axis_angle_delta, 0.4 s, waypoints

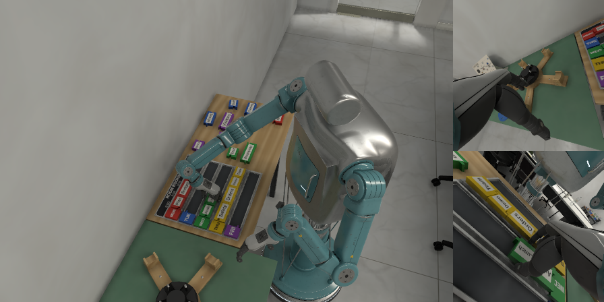R 460 -158 26, 1 -1 -100, -83 55 -1, 30, tips 16 16 125, 15 77 125, 7 45 63. L 401 238 227, 0 0 -100, -100 0 0, 96, tips 15 12 123, 21 -106 124, 4 -106 125. Base. Camera 656 804 1450, -18 -64 -75, -96 29 -2

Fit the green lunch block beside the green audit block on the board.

right position: 0.0 0.0 -0.2; rotation: -0.76 -0.55 0.34 0.2; gripper: 3.6; thumb: 0.0 -0.4 0.0; index: 0.0 0.5 0.0; middle: 0.0 0.0 0.0
left position: 0.0 0.0 0.0
base: 0.0 0.0 0.0
